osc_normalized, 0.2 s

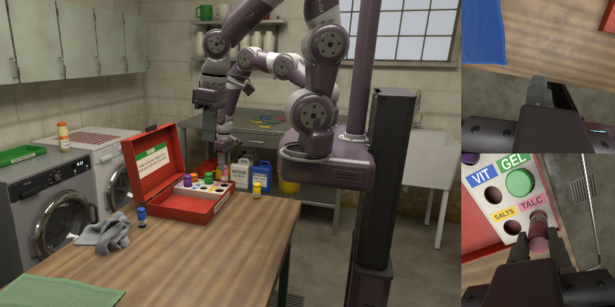R 462 -308 132, 0 0 -100, -20 -98 0, 30. L 297 263 418, 10 1 -100, 0 -100 -1, 0. Base. Camera -22 1025 623, 31 -91 -29, -95 -32 1

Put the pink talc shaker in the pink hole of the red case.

[-0.003, 0.003, -0.063, -0.007, -0.002, 0.000, 0.43, 0.000, 0.000, 0.000, 0.000, 0.000, 0.000, 0.99, 0.000, 0.000, 0.000]
